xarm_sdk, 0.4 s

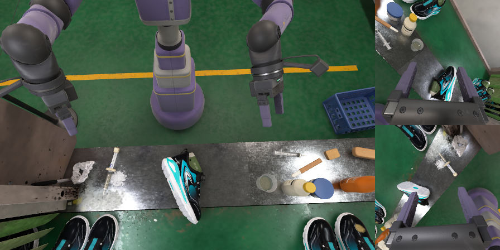R 527 -215 348, 44 -10 -89, -70 -66 -27, 68. L 527 275 335, 77 23 -59, 57 -67 47, 68. Camera 692 66 776, -32 0 -95, 4 100 -1
right.set_servo_cartesian([526.7, -214.8, 348.5, -163.2, -21.1, -52.9])
right.set_gripper_position(850)
left.set_servo_cartesian([526.6, 275.4, 335.5, 141.4, -40.6, 67.6])
left.set_gripper_position(850)

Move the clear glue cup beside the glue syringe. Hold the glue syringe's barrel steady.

right.set_servo_cartesian([527.0, -214.6, 306.0, -163.2, -21.0, -52.9])
left.set_servo_cartesian([526.7, 275.4, 293.0, 141.4, -40.6, 67.7])
